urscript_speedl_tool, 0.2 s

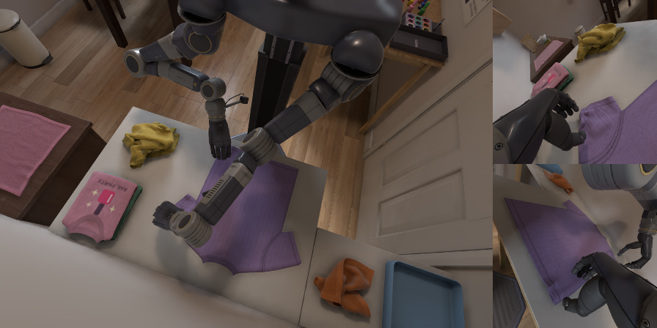R -28 792 422, 0 100 -1, 21 -1 -98, 49, tips 15 15 124, 21 79 125, 4 79 125, -12 80 122, -28 82 109. L -181 784 153, -2 100 1, 87 3 -50, 40, tips 14 -19 124, 21 -74 126, 4 -74 125, -12 -75 122, -28 -77 110. Base. Camera 1615, 7 91 41, 100 -7 0

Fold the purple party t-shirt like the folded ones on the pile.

speedl(in_tool([-0.017, 0.003, 0.000, 0.01, 0.01, 0.64]), a=5) # right
rq_move(118) # right
set_thumb([-0.001, -0.006, 0.000]) # right
set_index([0.001, 0.007, 0.000]) # right
set_middle([-0.001, 0.008, -0.001]) # right
set_ring([0.000, 0.007, 0.000]) # right
set_little([0.000, 0.008, 0.000]) # right
speedl(in_tool([-0.002, -0.003, 0.010, 0.01, 0.02, 0.12]), a=5) # left
rq_move(134) # left
set_thumb([0.005, 0.009, 0.000]) # left
set_index([0.000, -0.010, 0.000]) # left
set_middle([0.000, -0.011, 0.000]) # left
set_ring([0.000, -0.012, 0.000]) # left
set_little([0.000, -0.010, 0.000]) # left
set_base([0.000, 0.000, 0.00])
